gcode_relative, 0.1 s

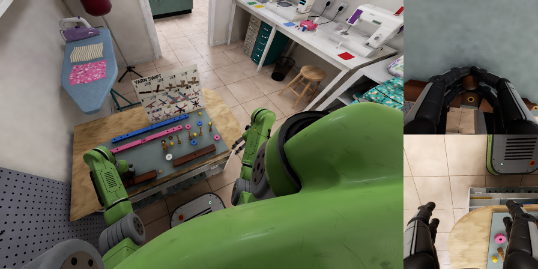R 300 -402 88, 0 0 -100, 0 100 0, 126, tips 18 -74 147, 18 74 147, -18 74 147, -18 -74 147. L 443 265 25, 0 0 -100, 13 -99 0, 0, tips 19 5 145, 18 -8 145, -18 -12 146, -18 12 146. Base. Camera 93 -28 785, 47 -21 -86, -42 -91 0

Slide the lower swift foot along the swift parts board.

T2 G91 G1 X-0.5 Y0.5 Z7.4 A0.0 B0.0 C4.1 S0.0
